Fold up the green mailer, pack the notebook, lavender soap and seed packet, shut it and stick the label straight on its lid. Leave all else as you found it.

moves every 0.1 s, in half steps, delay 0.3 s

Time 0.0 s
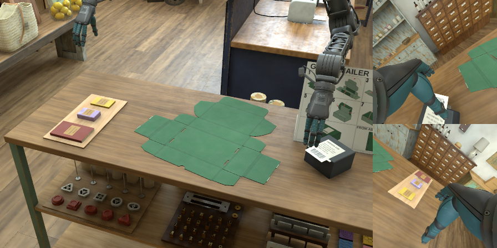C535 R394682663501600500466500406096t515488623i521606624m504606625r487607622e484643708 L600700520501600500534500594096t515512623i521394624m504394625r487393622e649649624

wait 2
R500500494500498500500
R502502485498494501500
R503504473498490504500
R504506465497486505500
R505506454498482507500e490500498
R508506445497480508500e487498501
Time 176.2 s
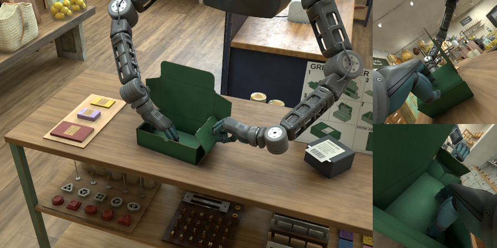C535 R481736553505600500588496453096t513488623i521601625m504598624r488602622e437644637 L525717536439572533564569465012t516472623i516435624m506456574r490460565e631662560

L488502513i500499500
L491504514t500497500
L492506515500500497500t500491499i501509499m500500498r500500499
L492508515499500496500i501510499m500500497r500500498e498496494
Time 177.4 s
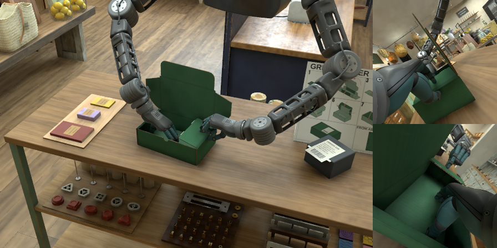C535 R481736553505600500588496453096t513488623i521601625m504598624r488602622e437644637 L518719542449581527572558461012t515470623i516431625m506456570r490459562e629661558

L494514508489500475500t500502501m500500501r500500501
L495516510489500475500t500501500i500497501m500500502r500501502
L498512507492500485500m500500503r500501503
L502508506498500494500t500499500m500500503
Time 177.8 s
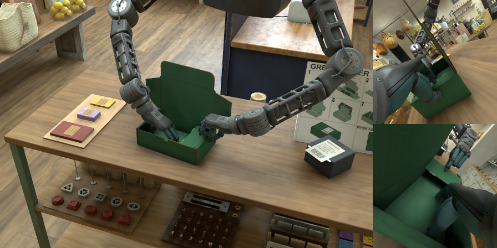C535 R481736553505600500588496453096t513488623i521601625m504598624r488602622e437644637 L517721542463591520580542457012t515471624i515432624m506456567r490458559e629657553

Lt500500501r500500502
Lm500500502r500500502
Lt500497499i500502499
L503506503500500497500t501492498i501506499
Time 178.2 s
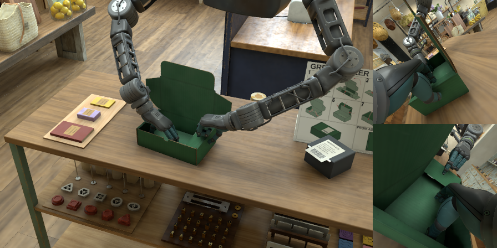C535 R481736553505600500588496453096t513488623i521601625m504598624r488602622e437644637 L516723542473595514584530455016t515473624i515428625m506457570r490459562e627654550

L504508502498500494500t501491498i501507499r500500499
L507508502m500500499
L507508502498500494500
L507508502t500495499i500507499
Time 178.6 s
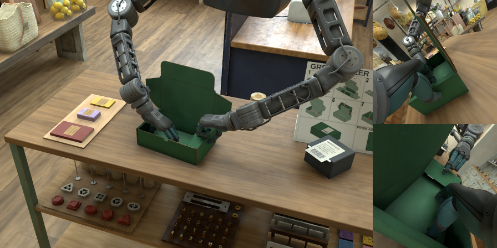C535 R481736553505600500588496453096t513488623i521601625m504598624r488602622e437644637 L517723542475596514584529455015t515472624i515429625m506457572r490459564e627654550

L507508502
L508508501
L508508501
L508508501
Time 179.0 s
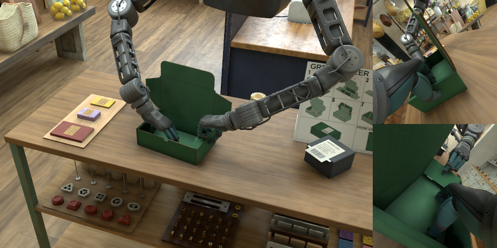C535 R481736553505600500588496453096t513488623i521601625m504598624r488602622e437644637 L517724542477597512585526454011t515469624i515430625m506457571r490459563e627653549

L510508499499500498500
L510506499i501508499
L510506499
L510506499i501509498
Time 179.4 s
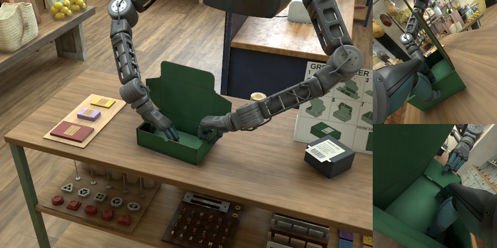C535 R481736553505600500588496453096t513488623i521601625m504598624r488602622e437644637 L518725542477597512585526454009t515467623i515430625m506457571r490459563e627653549

Lt501497499m500500499r500500499
Lt501494499i501511498
Lt501494498i502512497
Lt501494498i502513497m500499499r500499499
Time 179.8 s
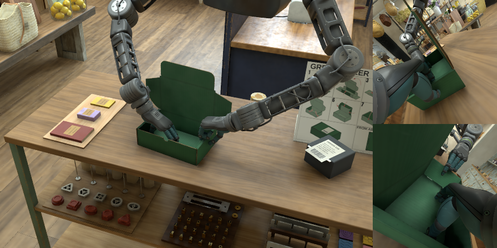C535 R480736553505600500588496453096t513488623i521601625m504598624r488602622e437644637 L518725542478597512585525454008t515466623i515430625m506457571r490459563e627653550

Lt501493498i502514497
Lt501493498i502515496m500500499r500499499
Lt501492498i502515496m500500499r500500499
L507500502t501490497i502516495
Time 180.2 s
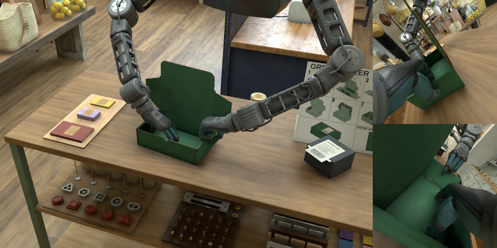C535 R480736553505600500588496453096t513488623i521601625m504598624r488602622e437644637 L519726541478597512585525454004t516463622i516432625m506456569r490459562e627653550

Lt501489496i502516495m500500499r500500499
Lt501492497i502513496
L503500503t501497499i501504499
L500498506t500501500i500499500m500500501r500500501
L498498507
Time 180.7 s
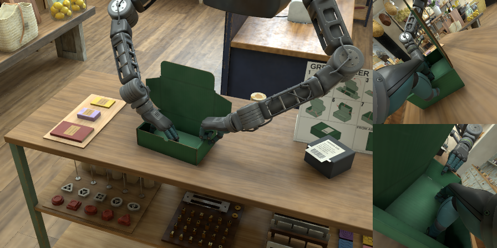C535 R480736553505600500588496453096t513488623i521601625m504598624r488602622e437644637 L519726541478597512585525454001t515461622i516435625m506456568r490459560e627653550

L495498507i500501500
hold
Lt501496499
Lt501494498i501504499
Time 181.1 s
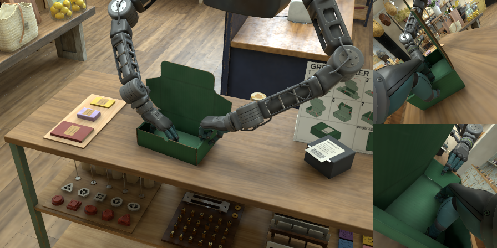C535 R481736553505600500588496453096t513488623i521601625m504598624r488602622e437644637 L518725542478597512585525454007t515465623i515431625m506456568r490459561e627653550

Li501505499
Lt501493498
Lt500500501i500504499m500500505r500501505
Lt500496499i500508498m500500504r500501503
Lt501491497i501512497m500500499r500500499
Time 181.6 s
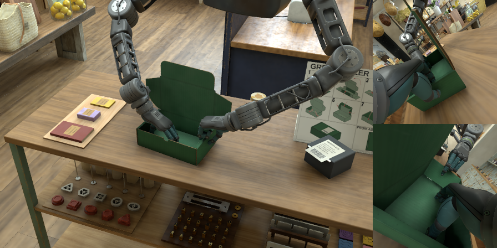C535 R481736553505600500588496453096t513488623i521601625m504598624r488602622e437644637 L518725542478597512585525454008t515466623i516431625m506456568r490458561e627653549

Lt501489497r500500497
Lt501490497i501509498r500500497
Lt501492498i501506499m500500497r500500497
Lt501488497i501509498m500500497
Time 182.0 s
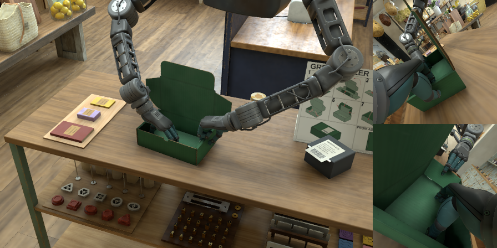C535 R481736553505600500588496453096t513488623i521601625m504598624r488602622e437644637 L518725542478597512585525454007t515467623i516434625m507456570r490459563e627653549

L504502502t502478491i503519493m500500497r500499497
L507502502t503471487i504527489m500499498e502494496
L508502501t503472487i504526489m500499498r500499498
L508502501t503472487i503527488m500499498r500499498
